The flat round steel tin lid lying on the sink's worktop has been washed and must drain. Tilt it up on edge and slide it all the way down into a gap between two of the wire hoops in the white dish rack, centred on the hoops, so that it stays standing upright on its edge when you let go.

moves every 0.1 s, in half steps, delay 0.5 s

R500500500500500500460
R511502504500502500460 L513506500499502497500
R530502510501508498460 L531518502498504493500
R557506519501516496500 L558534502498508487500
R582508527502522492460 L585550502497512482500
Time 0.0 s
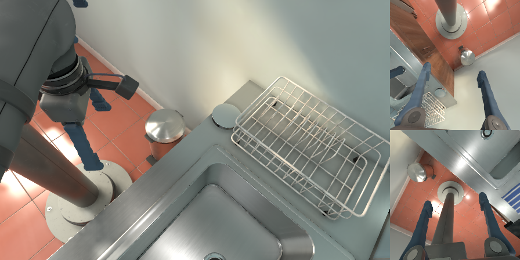C559 R456603306500600500509500400124e443551224 L434585372500600500491500600124e426542452

R599510532503526490460 L602560502495516477500
R609512533501528490460 L613566503495516475500
R611512534501528490460 L613566503494518473500
R613514534501528490467 L615566502494518473500
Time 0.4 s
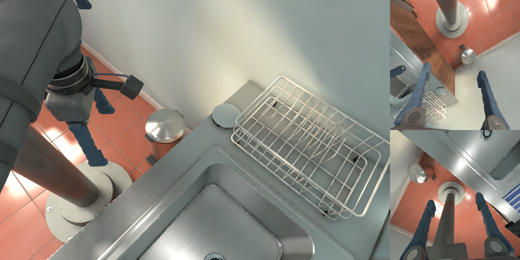C559 R460604307501600500505500400085e445551226 L438587372503600499493501600124e426543453

R611514534503530490500 L613568501495518471500
R611516534504530489500 L613568501494516473500
R611518534504530489500 L613568501495516471500e510564509
R611520534502528488500 L614568499494516473500
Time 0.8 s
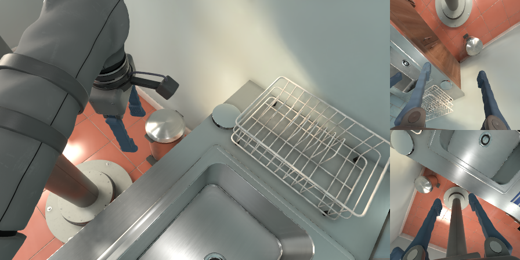C559 R475605312505600501491501400060e448551231 L453596372514599496501504600124e427548454

R611522534502528488500 L612570498494516473500
R611524534502528488500e528524570 L612570498494516473500
R609524533504530489500e527528574 L610570498495518471500
R609528533503530490500 L611572496495518471500
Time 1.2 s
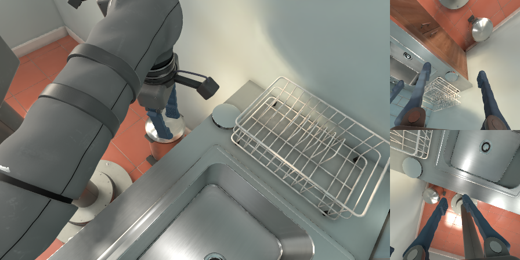C559 R496608318510599501473504404040e454553242 L475609372529595490513506599124e429559457

R608532531504530489500 L609574495494518473500
R606538530502528488500 L607574493494516473500
R603548527502528488500 L606574492494516473500
R595558525502528488500 L604576490495516471500
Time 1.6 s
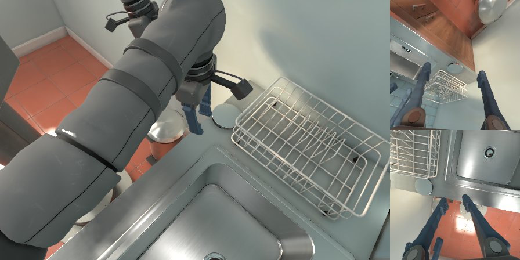C559 R515612324515599500457506410040e459556255 L493621372542590484524506597124e430570457

R579560517501526490500 L603580487494518473500e511558480
R554554509502520492500 L598582483494518473500e512552475
R532538504502514494500 L583574483495514475500e515536473
L560560484496510480500e512532477
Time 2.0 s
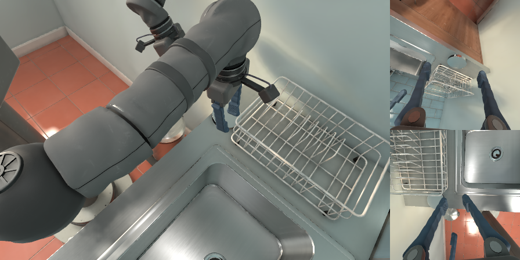C559 R533618329520598498443510418040e463561270 L512633371552582477534504594124e432581456

R506508502 L538538487496506486500e507522483
hold
hold
hold
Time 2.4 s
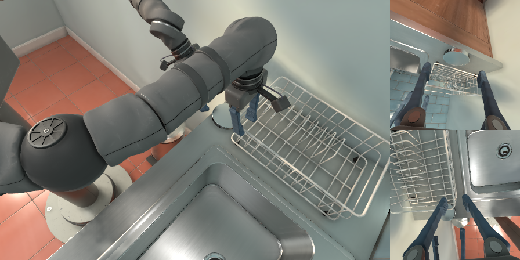C559 R543627331523597496433513427040e464567280 L528647369561573469544501590124e434590451

hold
R503510499501498498500 L508512494
R505520497501498498494 L518526489500502500500
R509530497 L526538483
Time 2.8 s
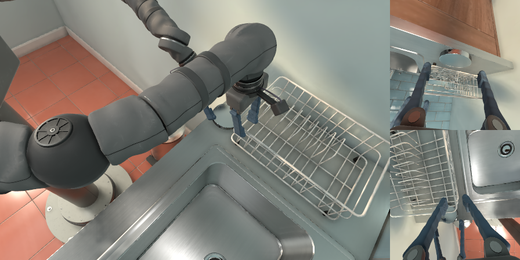C559 R544629331524597496432514428040e464568281 L533652367564569466546500589124e435592449

R512534495500500500488 L529542482
R509532497 L526540485e517514468
R507528498498500499487 L523534487e517502472
R507520498 L518524491e513496479
R504512499 L513516494e509498486
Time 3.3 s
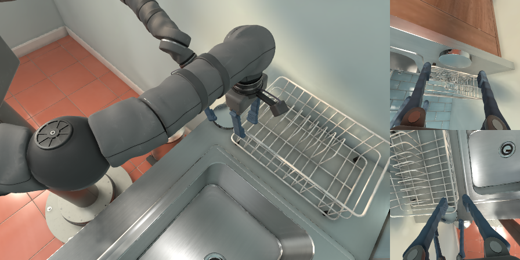C559 R544630331525597496433514427040e464570280 L534654366564569466547500588124e436594447

hold
hold
R500502500
R500502500500500500476 L500500500500500500464
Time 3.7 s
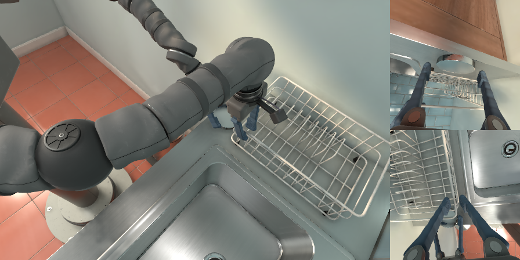C559 R546636330525597496433514427023e464572282 L539661363564569466547500588124e439596442

hold
hold
hold
hold
